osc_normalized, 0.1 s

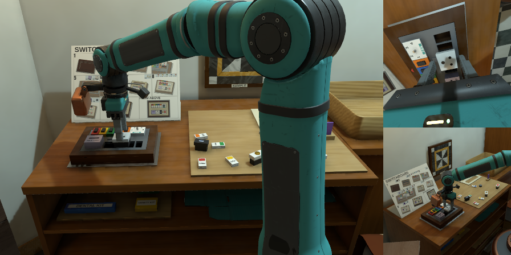R 449 466 866, 0 0 -100, -99 -14 0, 57. Camera -379 145 1318, 88 11 -46, 12 -99 -1

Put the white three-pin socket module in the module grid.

[0.000, 0.002, -0.008, 0.000, 0.000, 0.000, -0.03]
